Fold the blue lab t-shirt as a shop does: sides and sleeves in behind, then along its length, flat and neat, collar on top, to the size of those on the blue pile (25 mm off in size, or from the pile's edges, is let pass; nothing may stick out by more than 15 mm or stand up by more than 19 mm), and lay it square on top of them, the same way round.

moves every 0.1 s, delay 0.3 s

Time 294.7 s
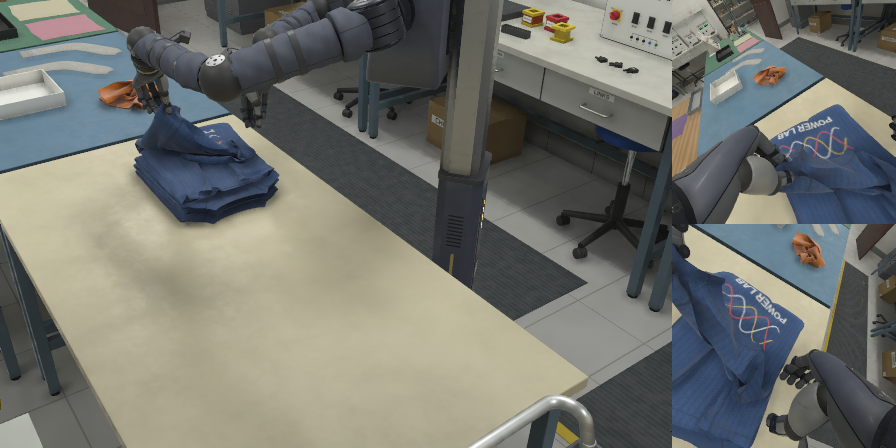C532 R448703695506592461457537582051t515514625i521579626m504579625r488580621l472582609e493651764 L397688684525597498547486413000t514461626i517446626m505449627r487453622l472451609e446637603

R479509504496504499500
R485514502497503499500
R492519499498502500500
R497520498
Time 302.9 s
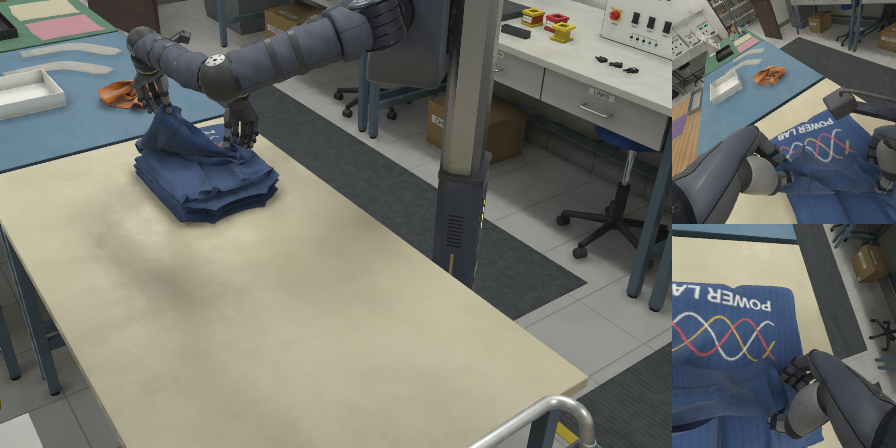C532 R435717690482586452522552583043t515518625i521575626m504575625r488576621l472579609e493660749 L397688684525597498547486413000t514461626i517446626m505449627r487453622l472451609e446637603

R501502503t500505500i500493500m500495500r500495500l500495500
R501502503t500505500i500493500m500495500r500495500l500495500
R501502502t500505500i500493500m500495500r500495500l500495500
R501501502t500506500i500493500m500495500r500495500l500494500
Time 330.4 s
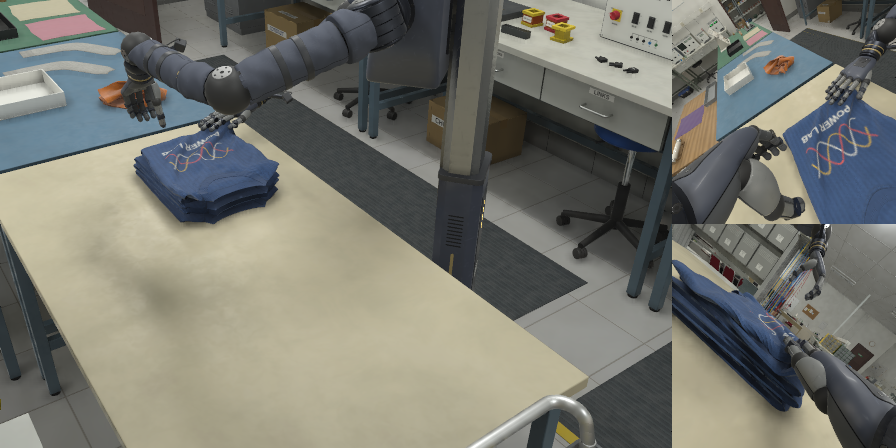C532 R428736734469588464442453434030t555604574i527643597m504653602r482645598l461621588e516659784 L394687667519598495552486416070t515495624i521411625m504410625r488410622l472408608e451638591

R497504502
R497504502
R497503501
R498502501
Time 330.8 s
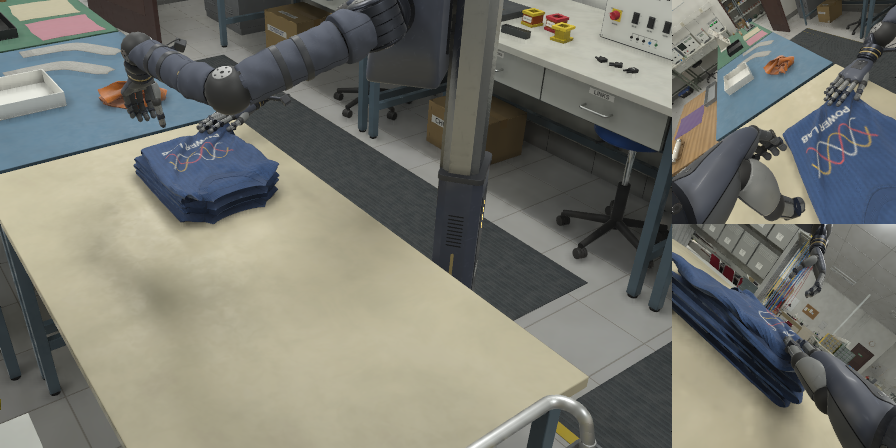C532 R426738735469588464442453434030t555604574i527643597m504653602r482645598l461621588e515660782 L394687667519598495552486416070t515495624i521411625m504410625r488410622l472408608e451638591

hold
hold
hold
hold
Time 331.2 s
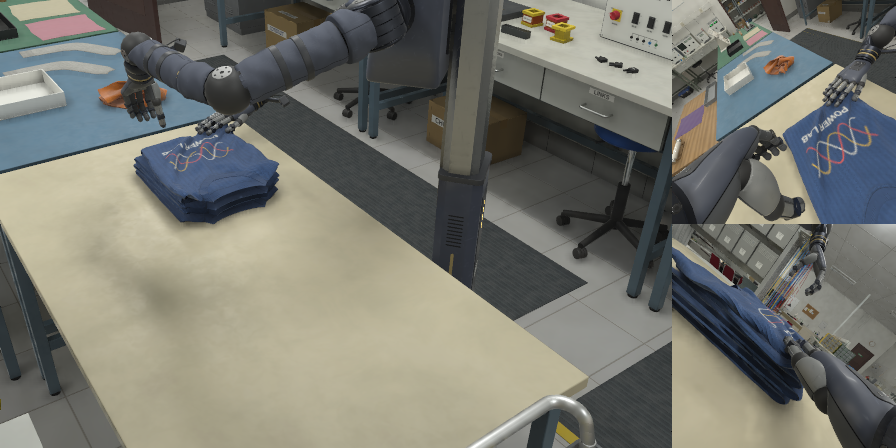C532 R425739736469588464442453434030t555604574i527643597m504653602r482645598l461621588e514661780 L394687667519598495552486416070t515495624i521411625m504410625r488410622l472408608e451638591

hold
R500501500
R501501500499500500500
R501502500497499500500
R500503501495499500500
R500504500494499501500
R500504500494499501500l500499500
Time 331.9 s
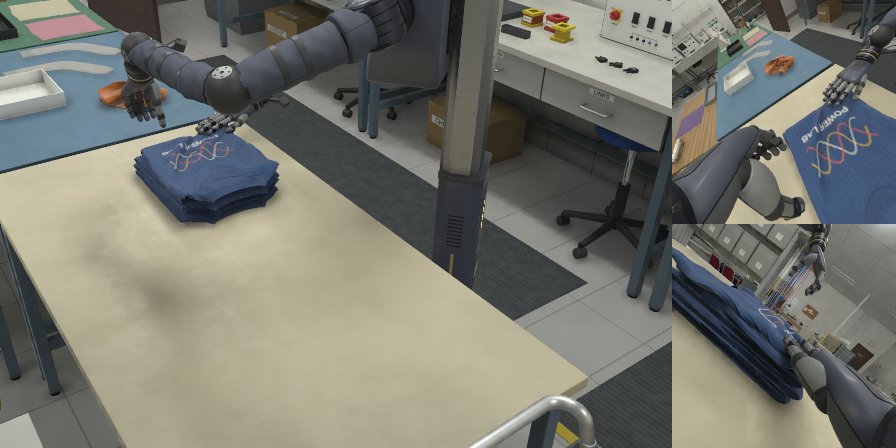C532 R425739736469588463442452435030t555604574i527644597m504653602r482645598l461621588e514661780 L394687667519598495552486416070t515495624i521411625m504410625r488410622l472408608e451638591

R500503501495499500500
R500503500495499500500
R500504500494500500500l499504495
R501504500494500501500
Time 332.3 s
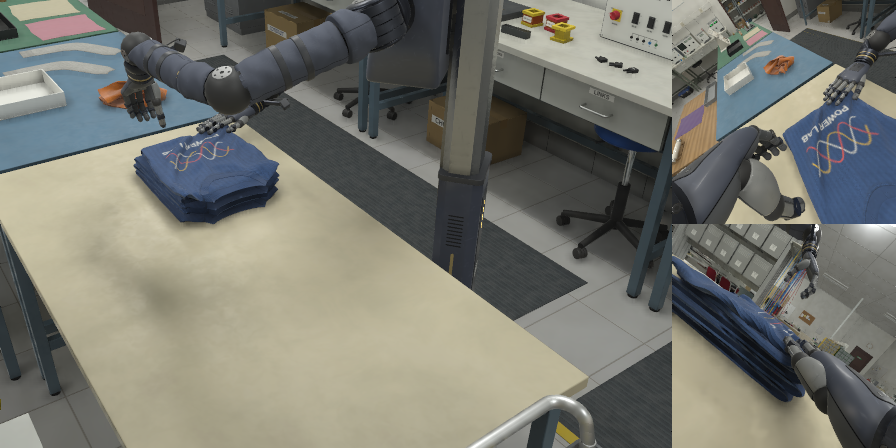C532 R425741736469584455443446438030t555604574i527644597m504653601r482645598l461620589e513665776 L394687667519598495552486416070t515495624i521411625m504410625r488410622l472408608e451638591

R500503501495499501500
R500502501497499500500
R501501499498500500500
R501501500499500500500
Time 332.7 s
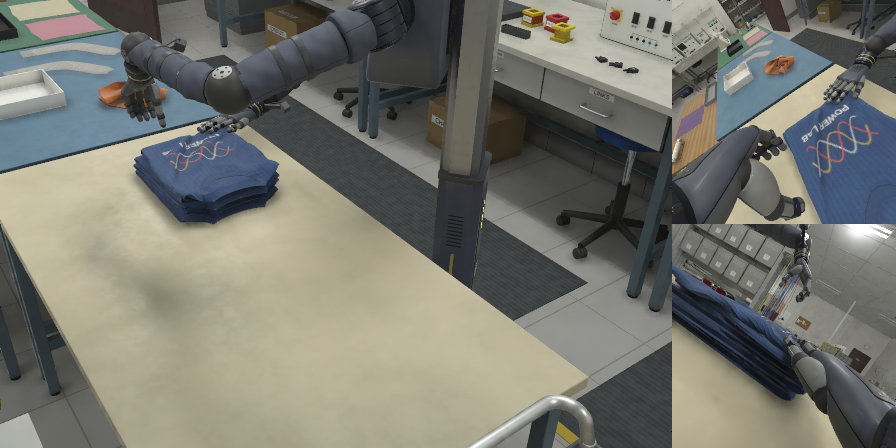C532 R425742736468579448444440442030t555604574i527644597m504653601r482645598l461620589e511668770 L394687667519598495552486416070t515495624i521411625m504410625r488410622l472408608e451638591

hold
hold
hold
hold
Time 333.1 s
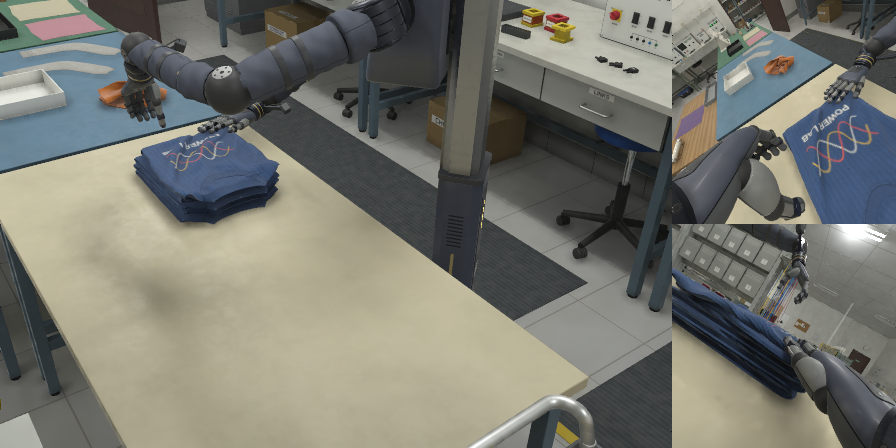C532 R426742736469578446445439444030t555604574i527644597m504653601r482645598l461621588e509669765 L394687667519598495552486416070t515495624i521411625m504410625r488410622l472408608e451638591

L500500504500498500500
L500500509499496500500
L500501514498493499500
L500503517497491498500
L500506521497488498500
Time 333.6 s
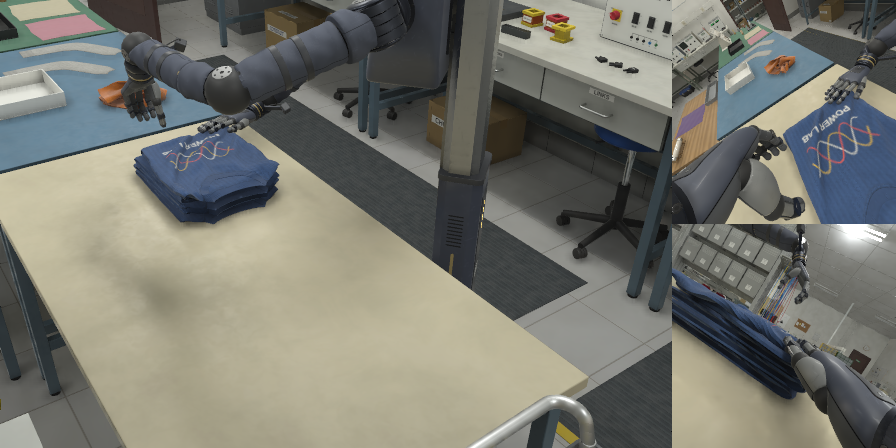C532 R426742735469578446445439443030t555604574i527644597m504653601r482645598l461621588e508669765 L394687668519598496553486417070t515495624i521411625m504410625r488410622l472408608e450638591

L500508523496486498500
L501510523496486498500
L501513522496486498500
L500515520496485498500
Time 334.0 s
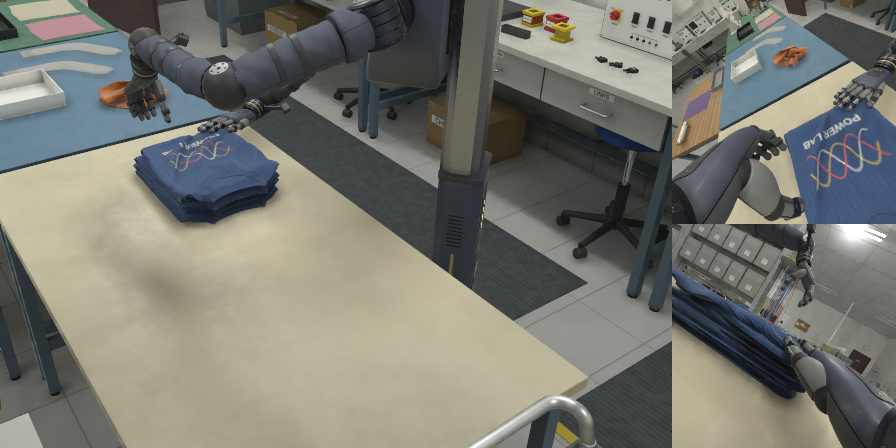C532 R425742735469578446445439443030t555604574i527644597m504653601r482645598l461621588e508669765 L394689675523597495565481426070t515495624i521411625m504410625r488410622l472408608e448638597

L500516518496485498500
L501518515496486498500
L501520513496486498500
Rl500499500 L501521511496486498500
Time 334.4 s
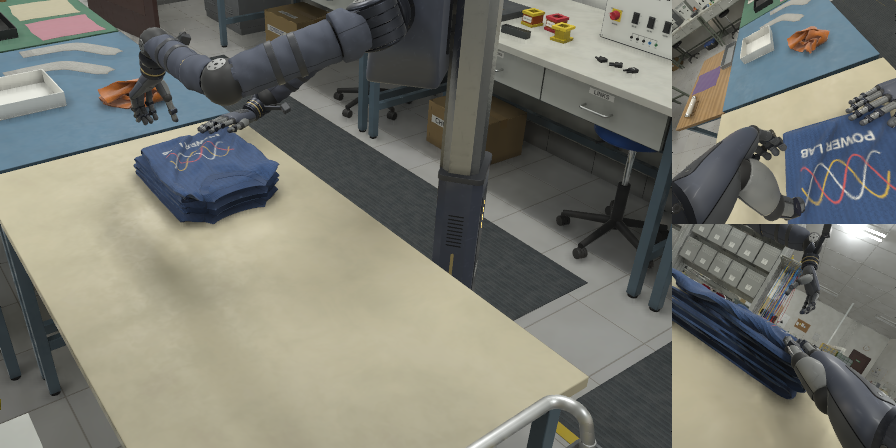C532 R425742735469578446445439443030t555604574i527644597m504653601r482645598l461621588e508669765 L394695684528596494578474444070t515495624i521411625m504410625r488410622l472408608e446640606

L502521509496486498500
L502524507497488498500
Rl499504495 L502526506498492499500
L501524504499496500500e502507510
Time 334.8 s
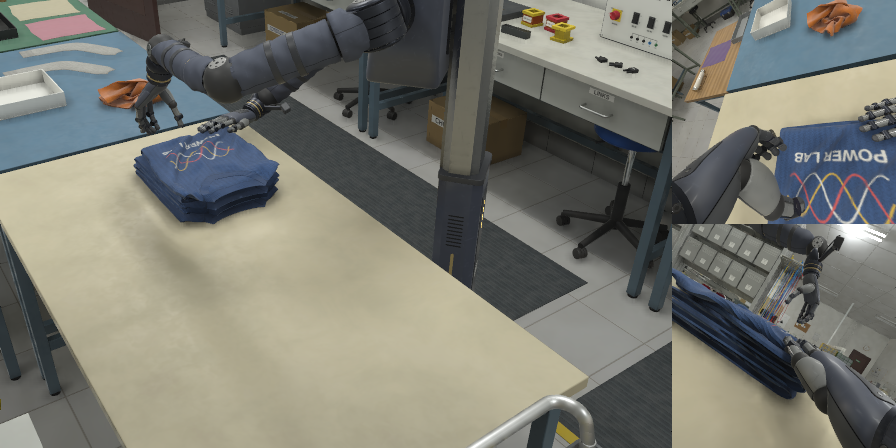C532 R425742735469578446445439443030t555604574i527644597m504653601r482645598l461620589e508669765 L395703690532595495587468463070t515495624i521411625m504410625r488410622l472408608e446643616

L501521502
L501516500
L502512501
L500506500
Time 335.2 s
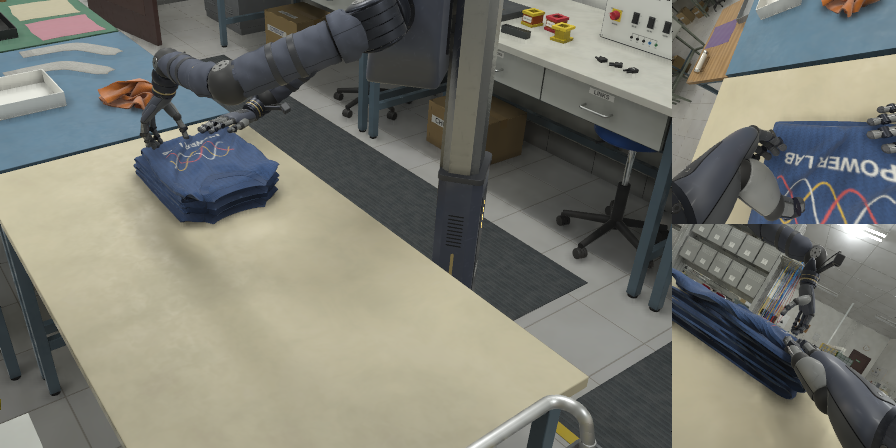C532 R426742735469578446445439444030t555604574i527644597m504653601r482645598l461620589e509669765 L395714692534594496590466473070t515495624i521411625m504410625r488410622l472408608e447647622

L500502500
hold
hold
hold
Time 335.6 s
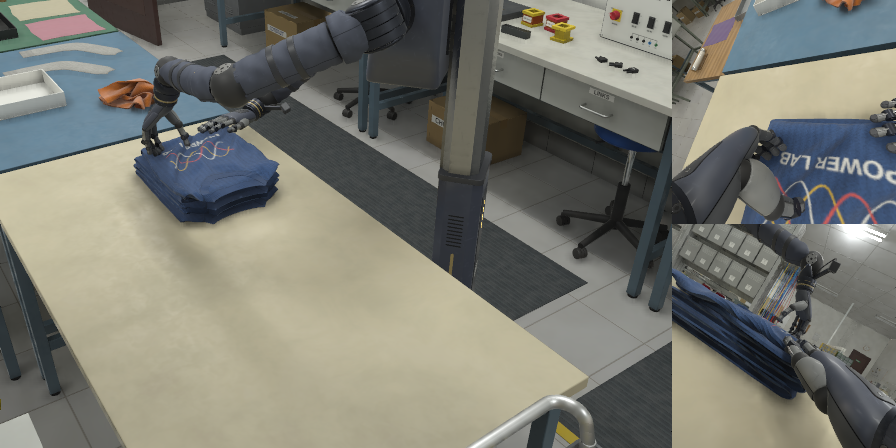C532 R425742735469578446445439443030t555604574i527644597m504653601r482645598l461621588e509669766 L396718692534594496590466473070t515495624i521411625m504410625r488410622l472408608e448649623

L500501500
L500502500
L500504500
L500504500
L500504500499500499500
L500504500
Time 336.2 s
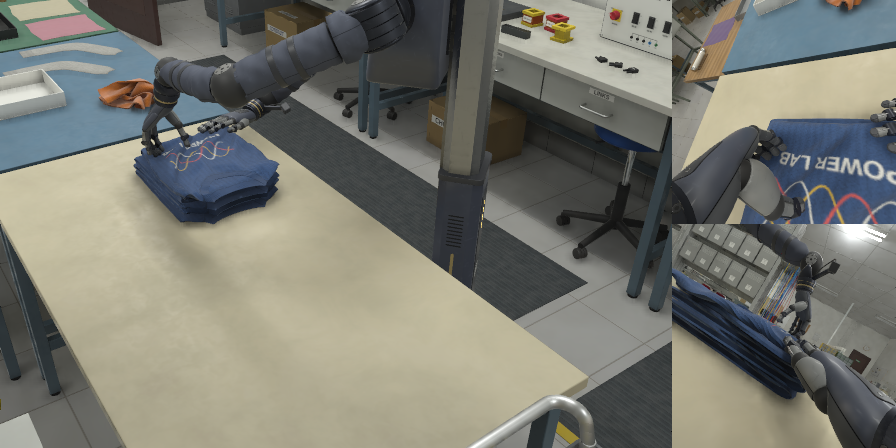C532 R426742735469578446445439443030t555604574i527644597m504653601r482645598l461621588e509669766 L396719692534594496590466473070t515495624i521411625m504410625r488410622l472408608e448649623

L500503500500500500500
hold
hold
hold
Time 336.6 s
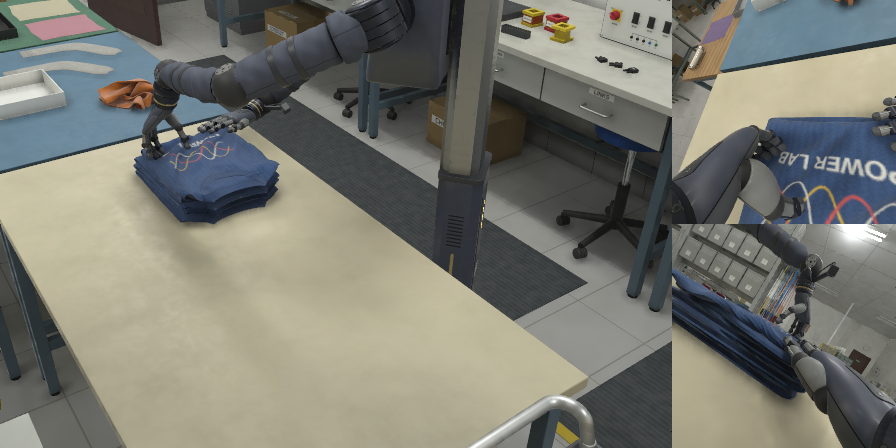C532 R426742735469578446445439444030t555604574i527644597m504653601r482645598l461621588e509669766 L396720692535594495590465474070t515495624i521411625m504410625r488410622l472408608e448649625

Lm500500501
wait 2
L501502500
L500504500
Rl500499500 L499503501
L498502501
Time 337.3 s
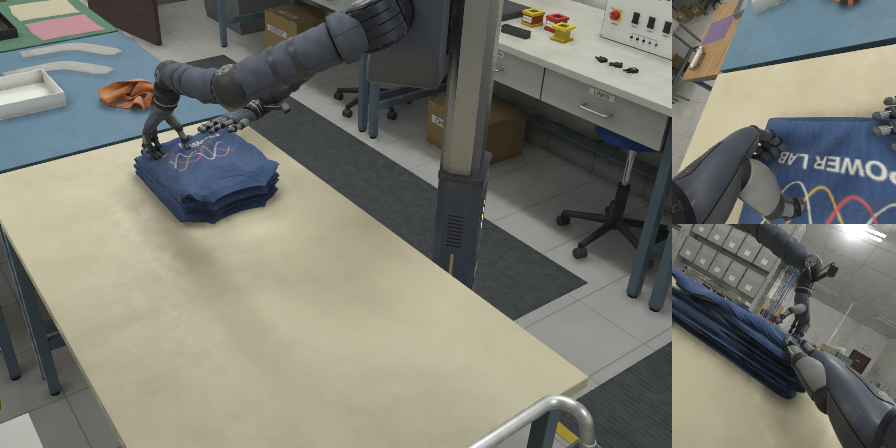C532 R426742735469578446445439444030t555604574i527644597m504653601r482645598l461621588e509669766 L396721692534594495590466473070t515496624i521411625m504411626r488410622l472408608e448650624

L497502500
Rl499504495 L496502500
L495501500m499498500
L495501500
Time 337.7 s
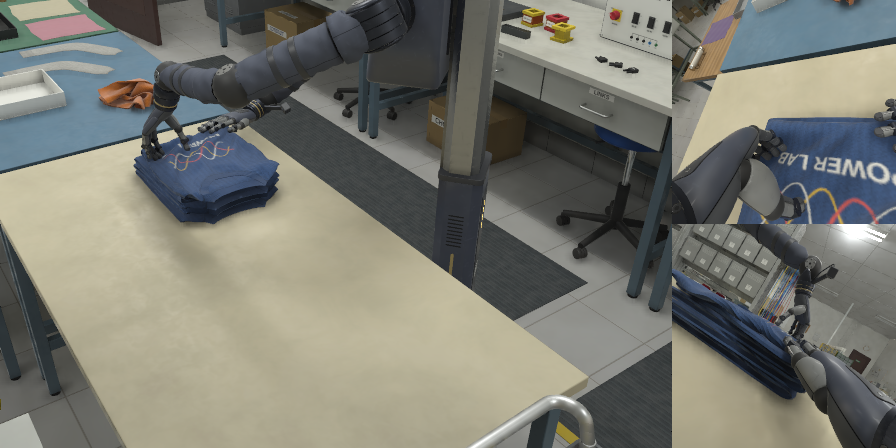C532 R426742735469578446445439443030t555604574i527644597m504653601r482645598l461619591e509669766 L395721693534594495590466473069t515496624i521412625m504412626r488410622l472408608e449650625

L495502499i499497500
L495501499m500497500
L495501499m500496500
L495502500i500496500m500496500
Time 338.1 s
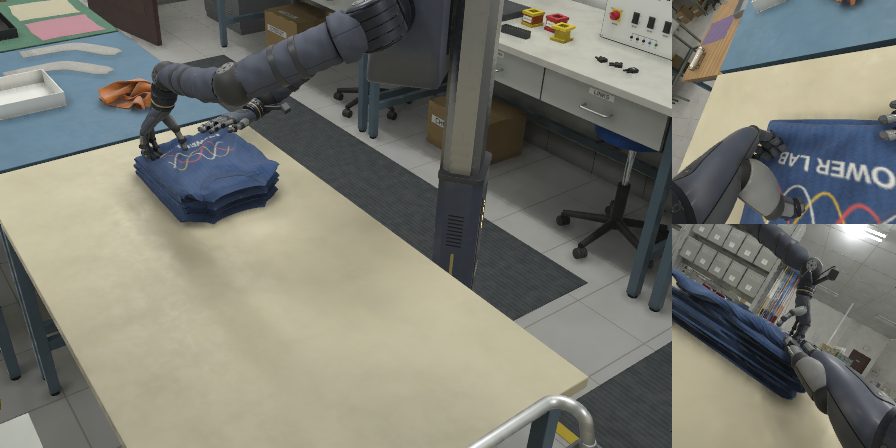C532 R426742735469578446445439443030t555604574i527644597m504653601r482645598l461620588e509669766 L393721693534594495590466473068t515496624i521413625m504413625r488411622l472408608e449650627

Lm500496500
hold
hold
Li501496500m500496500
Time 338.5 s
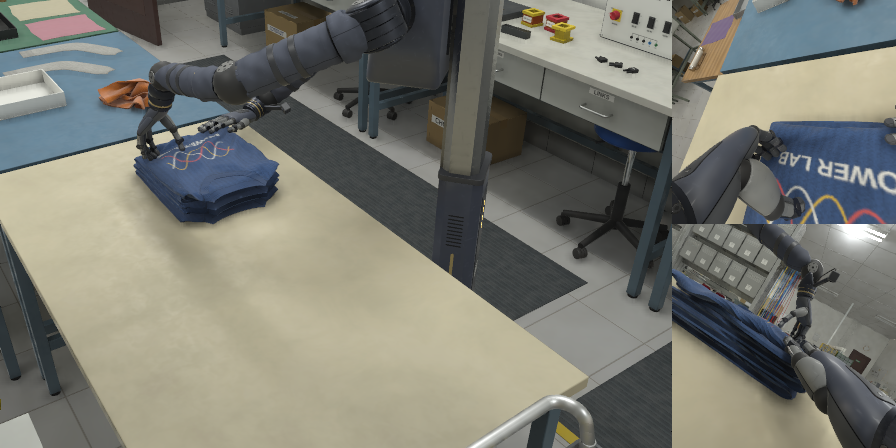C532 R426742735469578446445439443030t555604574i527644597m504653601r482645598l461621588e509669766 L392721693534594495590466473069t515496624i520412626m504412625r488411622l472408608e448649629

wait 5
Li500496499
hold
Lm501497501
hold
hold
hold
hold
L498502500m500497500
Rl500499500 L496502500
L495502501
L495502501
Rl499504495 L495502501i501497500
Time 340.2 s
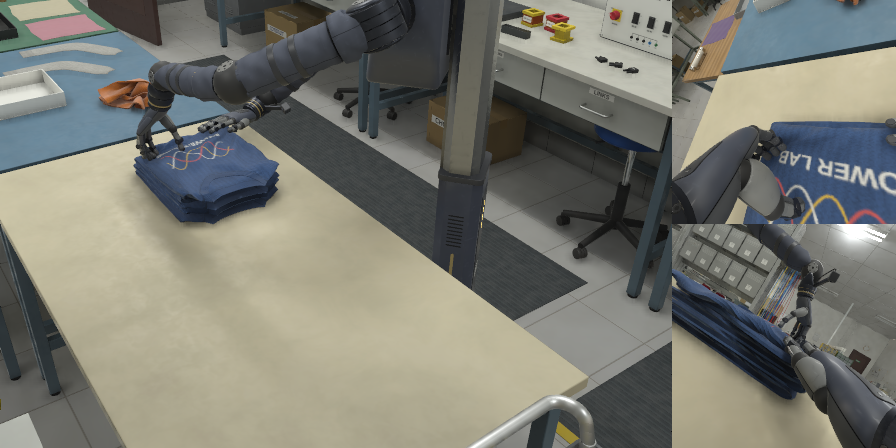C532 R426742735469578446445439443030t555604574i527644597m504653601r482645598l460621588e509669766 L391721693534594495590466473070t515496624i521410625m504411625r488410622l472408608e448649629

L496502501
Lm499496500
L498502500
Li500495500
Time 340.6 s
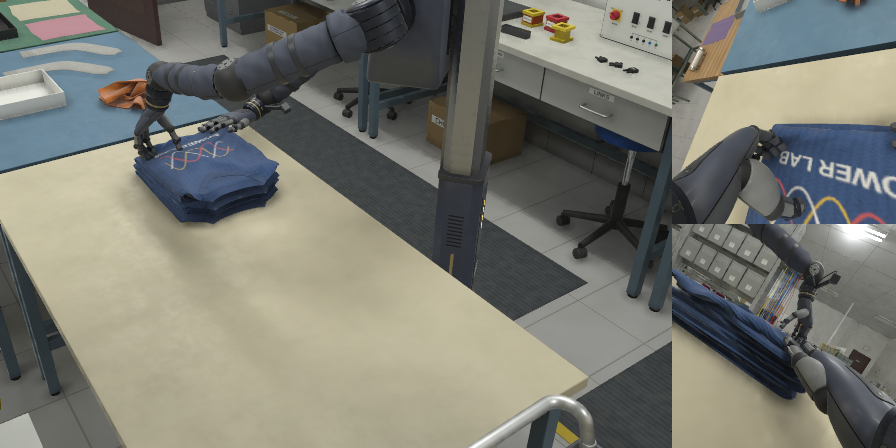C532 R426742735469578446445439443030t555604574i527644597m504653601r482645598l461618591e509669766 L390721693534594495590466473070t515496624i521411625m504411625r488410622l472408608e449649631

Lm499495501
hold
hold
hold
Li500495500m500495500
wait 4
Li501495499
hold
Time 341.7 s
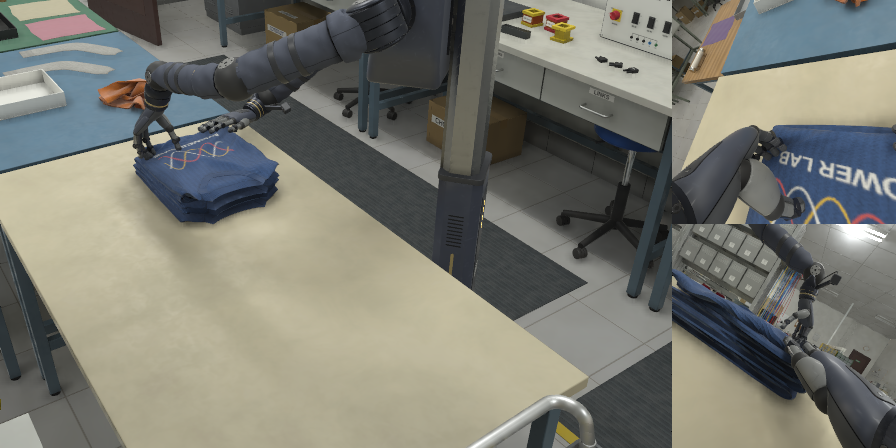C532 R426742735469578446445439443030t555604574i527644597m504653601r482645598l460621588e509669766 L389721693534594495590466473070t515496624i521411626m504410625r488410622l472408608e449649632

hold
hold
Li500495499
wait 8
Rl500499500
hold
Li500496500
Rl499504495
R499498500499500501500 L499500500
R498496499 L499498500
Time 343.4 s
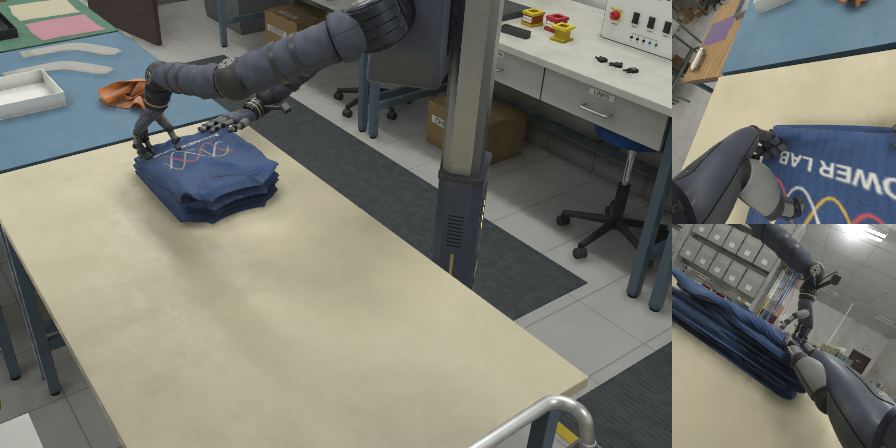C532 R426742735469578446445439443030t555604574i527644597m504653601r482645598l461618591e509669766 L389721693534594495590466473070t515496624i521410625m504411625r488410622l472408608e449649632

R497493499498500502500 L499494500
R497489498496500503500 L499490500m500497500
R497486497495500504500 L500486500i500499500m500499500
R498485497495500505500 L501484500i500502500m500503500
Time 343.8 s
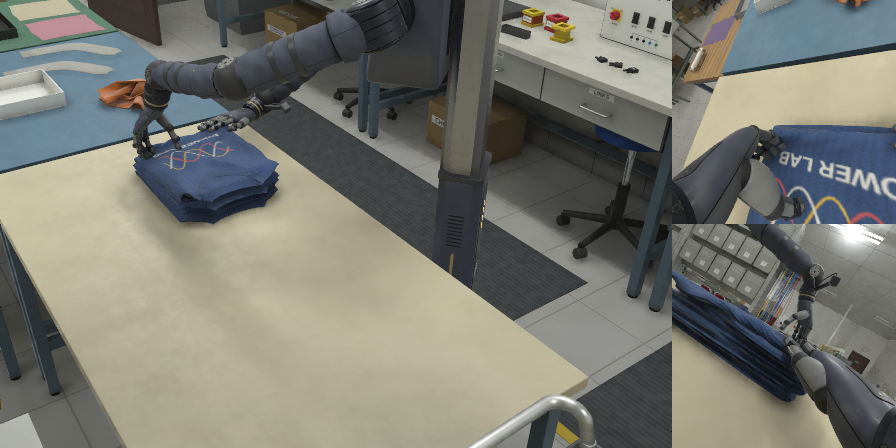C532 R425741735468577445446437444030t555604574i527644597m504653601r482645598l460620588e509669766 L389721693534594495590466473072t515496624i521409625m504409625r488410622l472408608e448649632

R499488498494500506500 L501484500i500504500m500504500
R500492499494500505500 L500485500
R500496498496500503500 L500487498501503500500
L501488496501506500500
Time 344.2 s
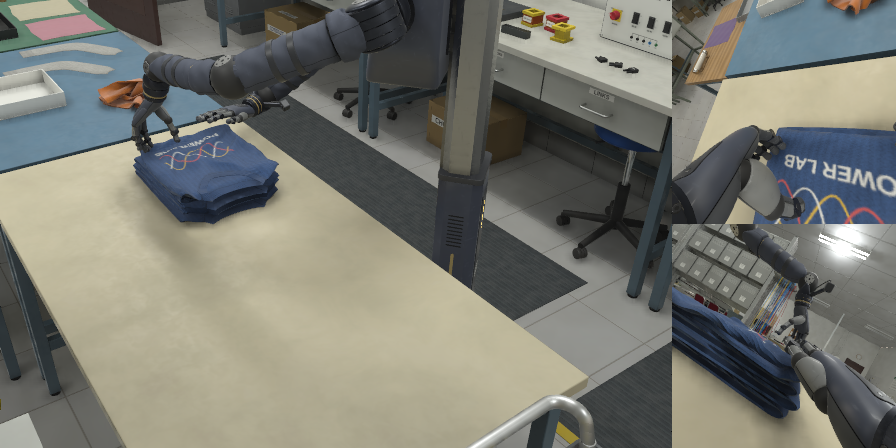C532 R424735734463571440450430449030t555604574i527644597m504653601r482645598l460621588e510669768 L389715694534594495590466473073t515496624i521408625m504408625r488410622l472408608e447647630

R502500499 L503488494501508501500e497493485
R504500500 L504487491502508501500
R506500501 L506488487502508501500
R506500501 L507489485502507501500
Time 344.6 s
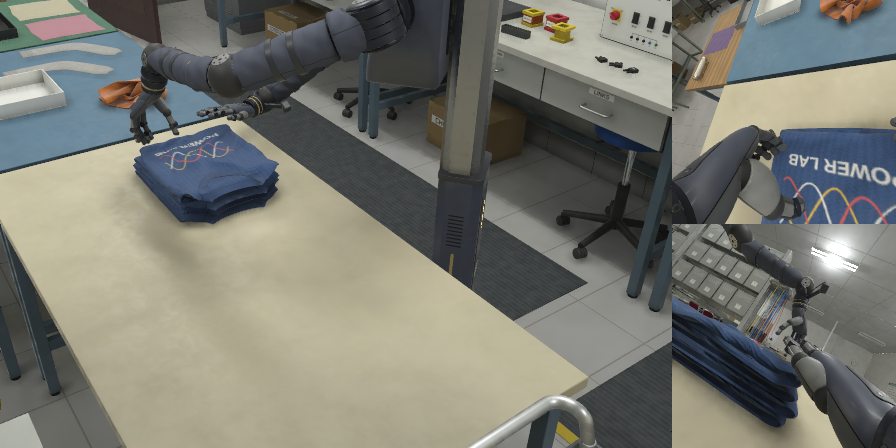C532 R424733733460566436453426452030t555604574i527644597m504653601r482645598l460621588e510670766 L389709692534594494589466468070t515496624i521411625m504410625r488410622l472408608e446645627

R506500501 L507490482501507501500
R507500501 L507491481501507501500
R507500502 L507492480501507501500
R507500503 L508493480501506501500
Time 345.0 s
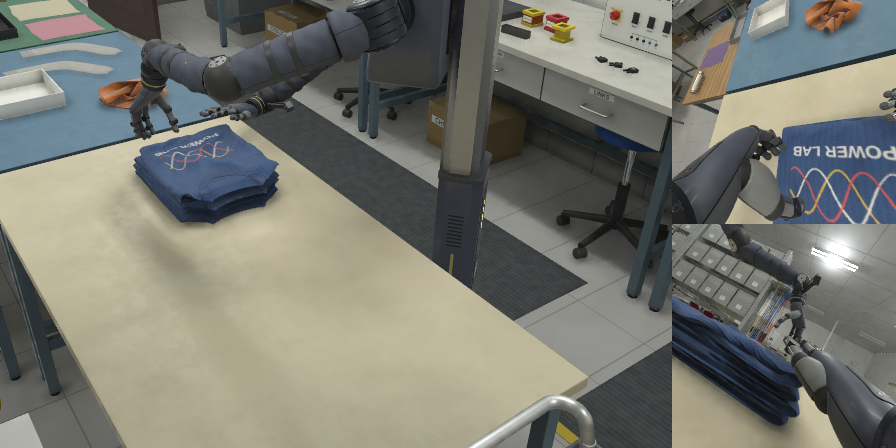C532 R426733734460566437453426452030t555604574i527644597m504653601r482645598l460621588e512670769 L392704687531595493585469457070t515496624i521411625m504410625r488410622l472408608e446643617

R508500503 L508494480501506501500
R508501503 L507494479501506500500
R508501503 L507495479501505500500
R509501503 L508496479501505501500
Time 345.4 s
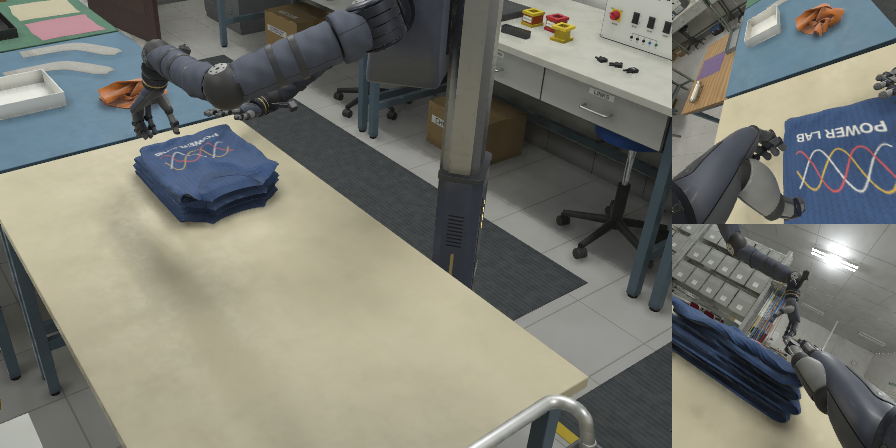C532 R429733735460566437453426452030t555604574i527644597m504653601r482645598l460621588e515670772 L395701678528596491581472449070t515496624i521411625m504410625r488410622l472408608e447642605

R509500503 L508496479501505501500
R509500503 L508496479501505500500
R508500503 L507497481501504500500
R507501503l500499500 L505498484501503500500
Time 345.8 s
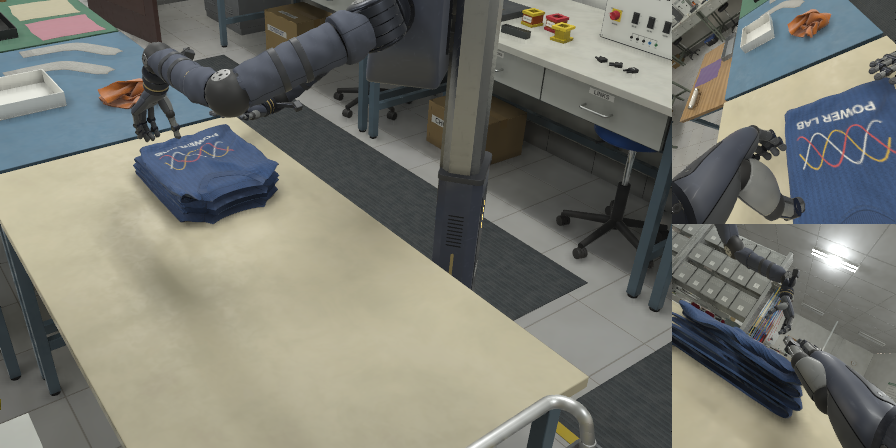C532 R433734736460566437453426452030t555604574i527644597m504653601r482645598l460621588e519670775 L398699669526596491577474442070t515496624i521411625m504410625r488410622l472408608e450641595

R505501502 L504499488501503500500
R504500501 L503499492
Rl499504495 L502500495500501500500
R501500501
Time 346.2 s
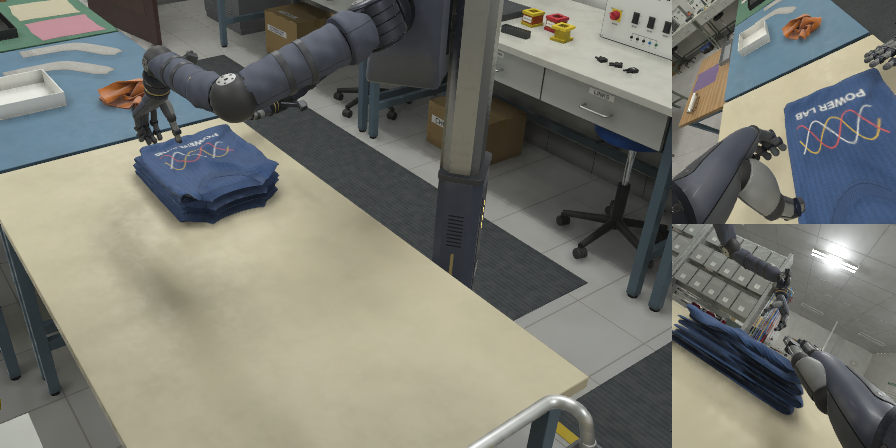C532 R436734737460566437453426452030t555604574i527644597m504653601r482645598l461620589e522670778 L400698661525596491574475437070t515496624i521411625m504410625r488410622l472408608e453641587

L500500500
hold
hold
R500500502500502500500
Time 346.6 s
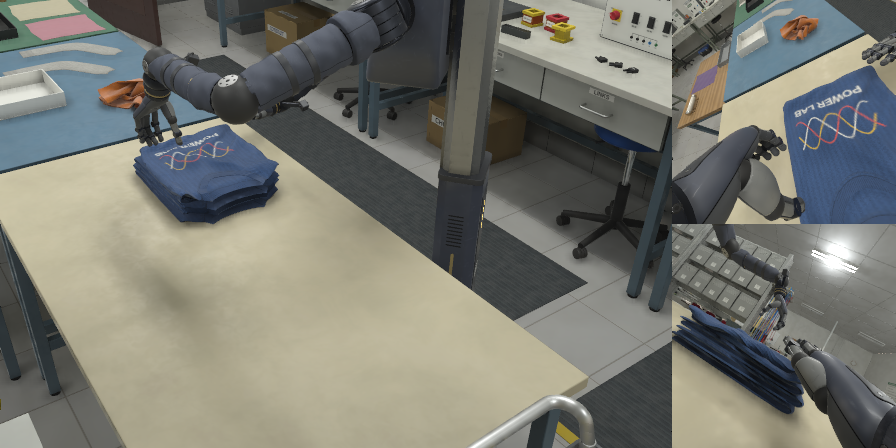C532 R437734737460566437453426452030t555604574i527644597m504653601r482645598l460620589e523670779 L401698659525596491572475436070t515496624i521411625m504410625r488410622l472408608e454640584

R499500505501503500500
R498500508501506500500
R498500511501508500500
R498501514501510500500
R497500517502511500500l500502497
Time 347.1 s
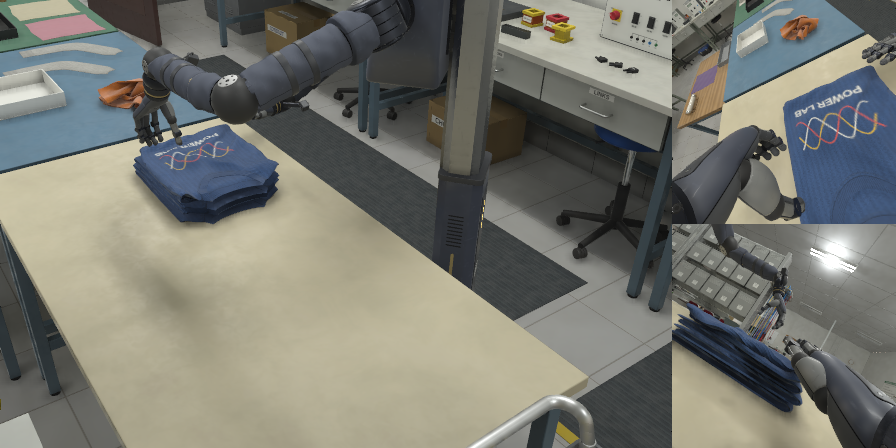C532 R436734738459567438452426453030t555604574i527644597m504653601r482645598l460621588e524670779 L401698659525596491572475436070t515496624i521411625m504410625r488410622l472408608e454640584

R497500518502512500500
R497501519502513500500
R497501516501512500500
R497500514501510500500
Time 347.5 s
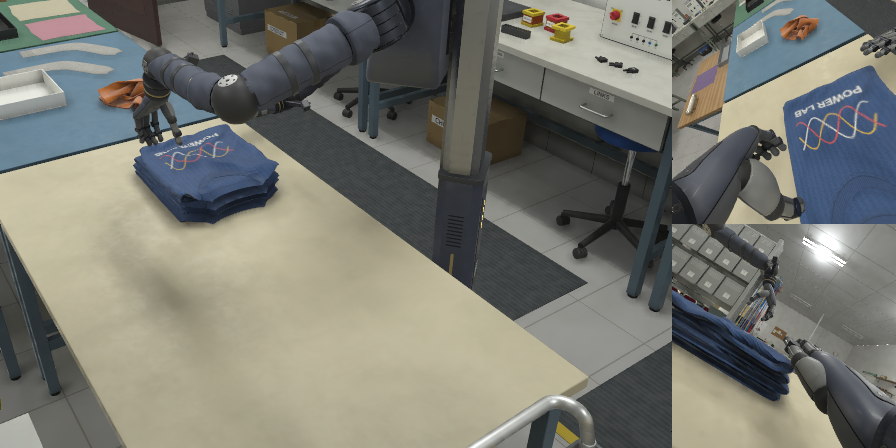C532 R435734744451568445445427459030t555604574i527644597m504653601r482645598l460621588e530670782 L401697660525596491572475436070t515496624i521411625m504410625r488410622l472408608e454640584

R498500510501507501500
R499500507501505501500
R500501504501503500500
hold
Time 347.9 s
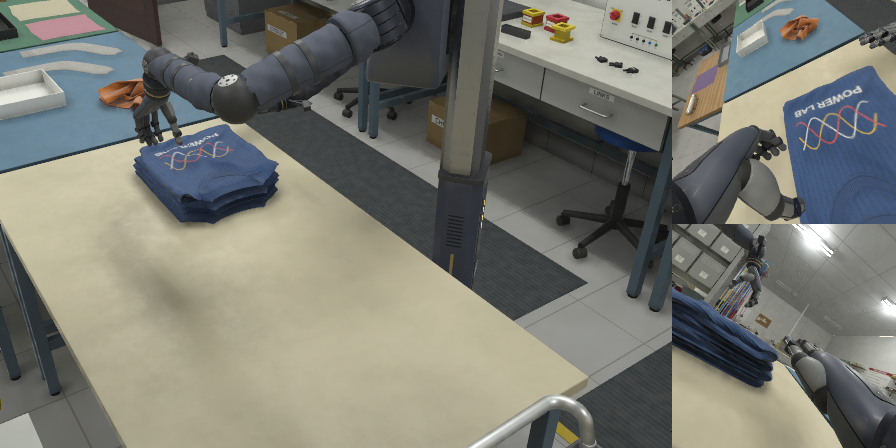C532 R433735752442569456439428467030t555604574i527644597m504653601r482645598l461620588e536671784 L401697660525596491572475436070t515496624i521411625m504410625r488410622l472408608e454640584

hold
hold
R500498497500500499500 L502500498
R501496495 L504500495499501500500
